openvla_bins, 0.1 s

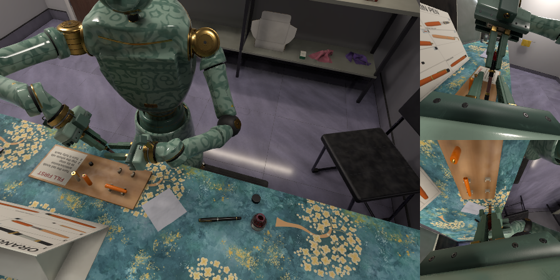R -337 14 775, 55 57 61, 5 -76 65, 8. L -314 34 795, -99 -3 13, 10 -77 63, 28. Base. Camera 1563, 3 -61 -79

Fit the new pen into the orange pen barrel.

126 128 128 128 128 128 15 131 128 128 128 128 128 66 128 128 128
